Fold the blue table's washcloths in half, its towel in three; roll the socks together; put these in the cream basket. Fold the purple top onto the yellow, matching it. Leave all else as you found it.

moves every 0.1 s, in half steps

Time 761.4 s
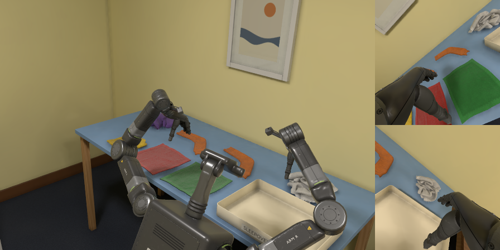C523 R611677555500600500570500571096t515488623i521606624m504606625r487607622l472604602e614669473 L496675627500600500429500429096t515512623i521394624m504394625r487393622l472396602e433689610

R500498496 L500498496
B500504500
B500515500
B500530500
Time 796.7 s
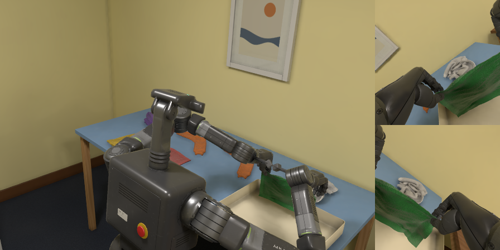C523 R627692544526593526566463566000t517534624i522550625m505548625r488547622l473549610e595695446 L591692580527593526434537434001t517465625i522448626m506450626r488453622l472451609e495639593

R532494534e502500538 L530496534
R530496532 L530494534
R528500532 L528502532
R526506528 L526506530
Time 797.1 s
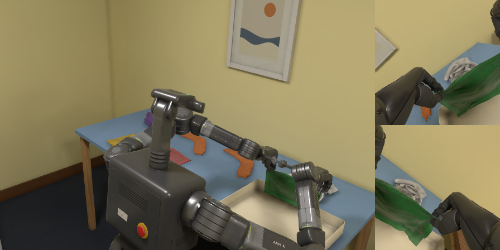C523 R634692551526593526566463566000t517534624i522550625m505548625r488547622l473549610e596694453 L597692587527593526434537434001t517465625i522448626m506450626r488453622l472451609e496641591

R518514520e502496510 L518516520
R508522510e504492494 L506522510
R492520492e502496478 L490520492
R476516478 L476516480
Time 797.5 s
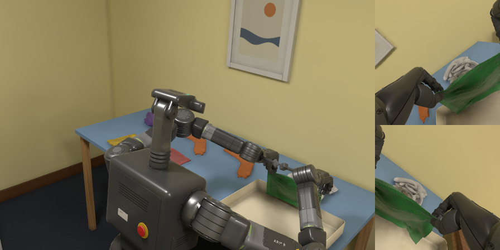C523 R635696552527593526566463566000t517534624i522550625m505548625r488547622l473549610e596693453 L598696588527593526434538435001t517465625i522448626m506450626r488453622l472451609e498644591

R466512468 L466512470e494494504
R464510466 L462510466
R464508466 L464508468
R466508468 L466510470
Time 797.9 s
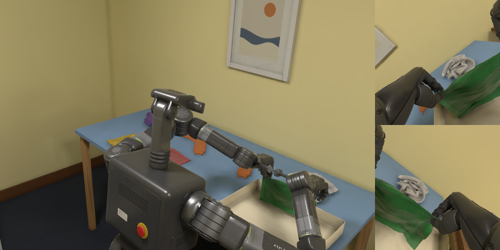C523 R628699545527593526565462566000t517534624i522550625m505548625r488547622l473549610e595695445 L592699581527592527435538435001t517465625i522448626m506450626r488453622l472451609e496643592

R468506470 L468508472
R468506470 L468506470
R468506470 L468504470
R468504472 L468504470e502498498
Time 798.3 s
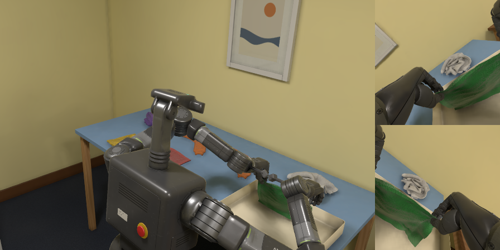C523 R622700539527593526566462566000t517534624i522550625m505548625r488547622l473549610e594695438 L586700575527593527435538435001t517465625i522448626m506450626r488453622l472451609e495644593

R478502482 L478502480e502492496
Le504498496
hold
R498498500
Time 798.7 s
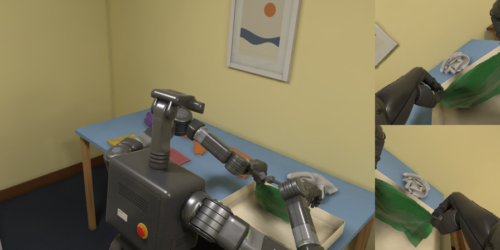C523 R620701537527593526565463566000t517534624i522550625m505548625r488547622l473549610e593695435 L584701574527593526435538434001t517465625i522448626m506450626r488453622l472451609e495643593

hold
hold
hold
hold
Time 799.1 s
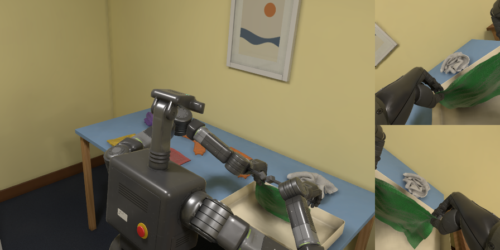C523 R620701537527593526565463566000t517534624i522550625m505548625r488547622l473549610e593695435 L584701574527593526435538434001t517465625i522448626m506450626r488453622l472451609e495643593

hold
hold
hold
hold
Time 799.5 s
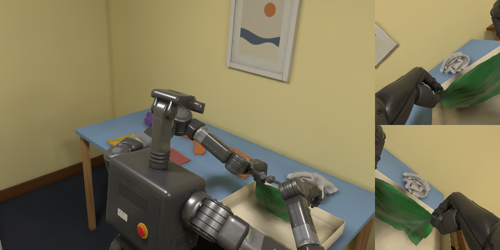C523 R620701537527593526566463566000t517534624i522550625m505548625r488547622l473549610e593695435 L584701574527593526435538434001t517465625i522448626m506450626r488453622l472451609e495643593

hold
hold
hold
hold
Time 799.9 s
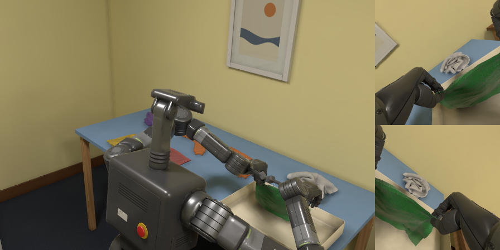C523 R620701537527593526566463566000t517534624i522550625m505548625r488547622l473549610e593695435 L584701574527593526435538434001t517465625i522448626m506450626r488453622l472451609e495643593

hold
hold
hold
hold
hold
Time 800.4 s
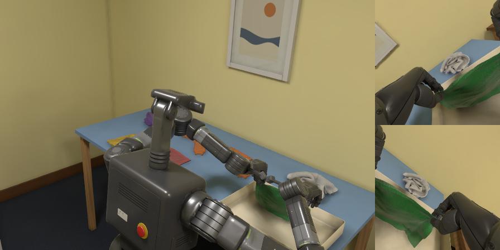C523 R620701537527593526565463566000t517534624i522550625m505548625r488547622l473549610e593695435 L584701574527593526435538434001t517465625i522448626m506450626r488453622l472451609e495643593

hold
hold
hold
R504486504502500498500 L500480508502500498500
R510476510504500496500 L506464514504500498500
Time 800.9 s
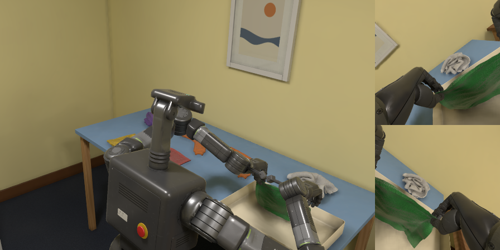C523 R621699538527592527565462565000t517534624i522550625m505548625r488547622l473549610e593695435 L585699575528592527435539435001t517465625i522448626m506450626r488453622l472451609e495643593

R516476516504500496500 L510462520504498496500
R518484518504500496500 L514476522
R522492524 L520488526502500498500e504498496
R528496528 L526494530e502500498
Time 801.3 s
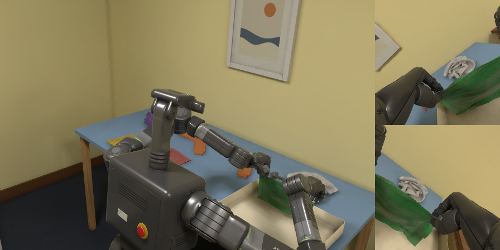C523 R625697542529591529565459565000t517534624i522550625m505548626r488547622l473549610e594694439 L589694579529591529436541435001t517465625i522448626m506450626r488453622l472451609e495641593

R534498532 L528498534e506504496
R534498534 L530500536e508510496
R534498534 L530498534e510510494
R534498534 L528498534e512508492
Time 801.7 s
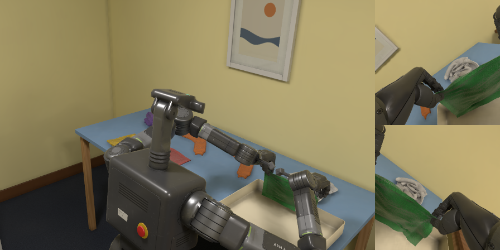C523 R632697549528591529565459565000t517534624i522550625m505548626r488547622l473549610e595695446 L595694586529591529435541435001t517465625i522448626m506450626r488453622l472451609e496642592

R528498528 L522498528
R522502522 L516500522
R516514516 L510510514
R510528508 L504520508
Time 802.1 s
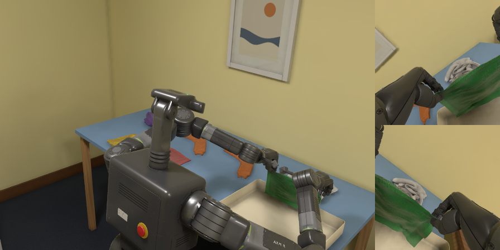C523 R637699554529591529564459565000t517534624i522550625m505548626r488547622l473549610e596694451 L599696589529591529435541435001t517465625i522448626m506450626r488453622l472451609e498643591

R496530494 L492524496
R482522482e490518480 L482518486
R470512472 L472514478
R466508466 L468512474
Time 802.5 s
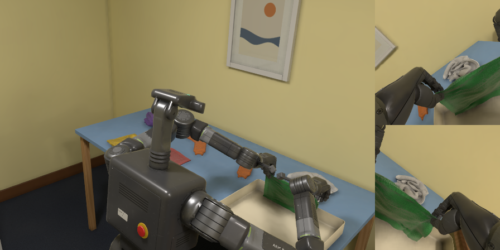C523 R633704550529591529564459565000t517534624i522550625m505548626r488547622l473549610e594697448 L596700586529591529436541435001t517465625i522448626m506450626r488453622l472451609e497646592

R466506464 L468510472e494496504
R468506466 L468508472
R468506468 L468506474
R468504468 L468506474
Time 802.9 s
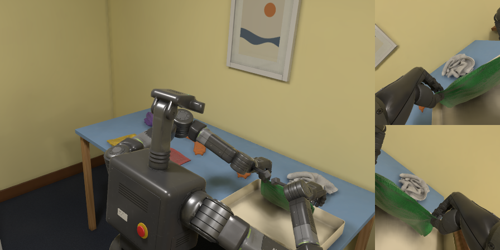C523 R627705544529591529564459565000t517534624i522550625m505548626r488547622l473549610e593698440 L590702581529591529436541435001t517465625i522448626m506450626r488453622l472451609e496645593

R468500468 L468504472
R470500468 L468502472
R480500480 L478500480
R490498490
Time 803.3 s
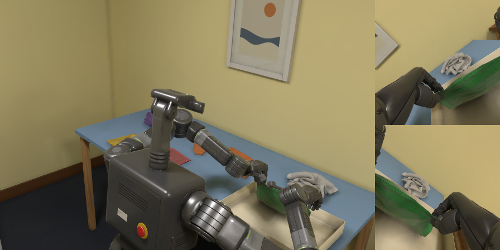C523 R622705539529591529564459564000t517534624i522550625m505548626r488547622l473549610e592697434 L585703576529591529436541435001t517465625i522448626m506450626r488453622l472451609e496646593

L496498500
hold
hold
hold
R498502498 L508502508e506498494
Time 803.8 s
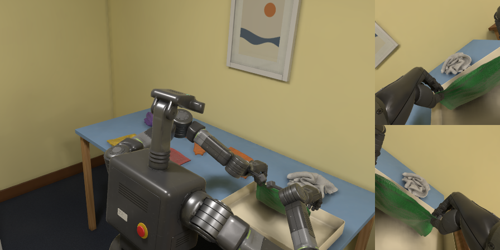C523 R622705539529591529564459565000t517534624i522550625m505548626r488547622l473549610e592697434 L586703576529591529436541435001t517465625i522448626m506450626r488453622l472451609e496646593

R496508498 L516510514
R494512496498500500500 L514514512498500502500
R492512496496500502500 L504516504
R490512492 L494516496498500502500
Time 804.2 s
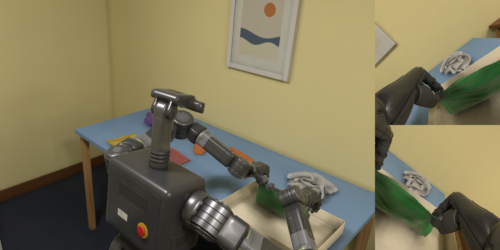C523 R622708538528592528565461565000t517534624i522550625m505548626r488547622l473549610e591698434 L588706578528592528435539435001t517465625i522448626m506450626r488453622l472451609e497647593

R488514490498500502500 L488518492498500502500
R486514486498500504500 L484518486498500502500
R484514486496500504500 L480518484498500502500
R484516484e492508488 L478518482496500502500
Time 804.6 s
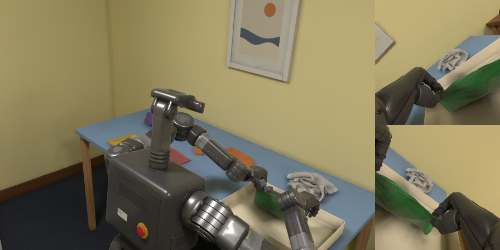C523 R619711536526593526566463566000t517534624i522550625m505548625r488547622l473549610e590698431 L585710575526593527435537434001t517465625i522448626m506450626r488453622l472451609e497649593

R482518484496500502500e492508488 L478518482496500504500
R482518486496500502500 L480520482
R484516486496500502500 L480520484498500504500e504502496
R484518486498500504500 L482520484496500502500
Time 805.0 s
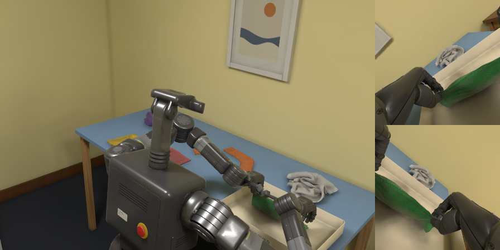C523 R616716533525594524566466567000t517534624i522550625m505548625r488547622l473549610e589699429 L581715571524594525434534433001t517465625i522448626m506450626r488453622l472451609e497651593

R486516486498500504500 L484518486496500502500
R486518486 L484520486
R486516488496500502500 L484520488498500504500
R486518488496500502500 L484520488496500504500
